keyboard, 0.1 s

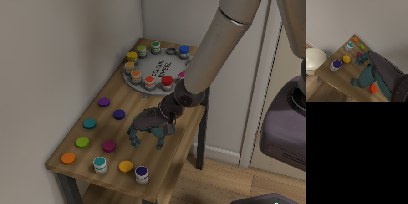R -46 762 673, 0 100 0, -96 0 27, 48, tips 15 15 124, 24 78 125, 6 79 125, -10 41 66, -22 40 59. Base. Camera 848, -3 66 75, 100 4 0

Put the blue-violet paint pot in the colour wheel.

> a5 f5 s14
